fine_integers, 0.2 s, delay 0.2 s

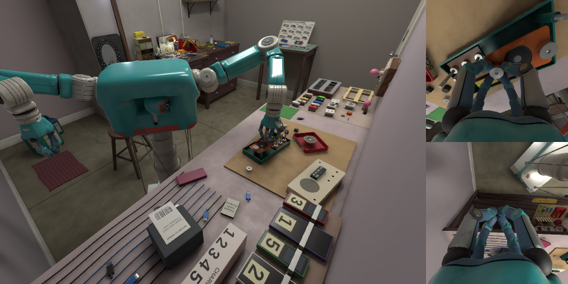R 368 -318 177, 0 1 -100, 3 100 1, 5, tips 0 -9 124, 9 0 124, 0 9 123, -9 0 123. L 319 502 66, 0 0 -100, 72 -69 0, 22, tips 0 18 123, 19 0 124, 0 -17 124, -17 0 124. Base. Camera 984 138 598, -79 13 -60, 18 98 -2
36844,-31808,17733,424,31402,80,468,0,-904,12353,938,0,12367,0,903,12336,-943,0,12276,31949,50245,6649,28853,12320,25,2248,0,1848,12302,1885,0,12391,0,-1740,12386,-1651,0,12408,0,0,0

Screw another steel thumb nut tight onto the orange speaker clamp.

36872,-31808,17721,424,31408,80,407,0,-875,12342,981,0,12338,0,919,12267,-914,0,12265,31986,50205,6438,28990,11988,-4,246,0,-488,10935,-1293,0,10229,0,1253,10222,1362,0,10181,-15,1,-1
